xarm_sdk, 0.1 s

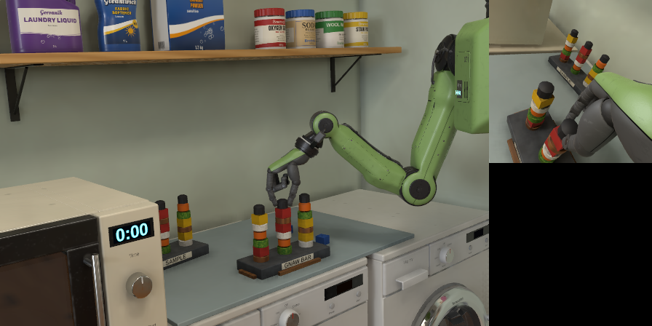R 530 -139 178, 4 18 -98, 98 -21 1, 10, tips 9 30 124, 16 64 126, 6 45 63, -10 43 55. Base. Camera 587 1205 508, 3 -99 -17, -100 -2 -5
arm.set_servo_cartesian([530.2, -138.6, 178.2, 179.7, -10.4, 78.2])
arm.set_gripper_position(86)
arm.move_thumb(9.2, 29.8, 123.8)
arm.move_index(16.2, 64.1, 125.5)
arm.move_middle(6.5, 45.0, 62.7)
arm.move_ring(-10.4, 43.4, 55.5)
base.move(0.0, 0.0, 0.0)

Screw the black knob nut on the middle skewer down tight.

arm.set_servo_cartesian([529.0, -140.9, 179.2, 180.1, -12.5, 74.9])
arm.set_gripper_position(0)
arm.move_thumb(29.2, 63.3, 108.8)
arm.move_index(20.9, 34.4, 112.0)
arm.move_middle(6.5, 45.1, 62.7)
arm.move_ring(-10.3, 42.6, 56.0)
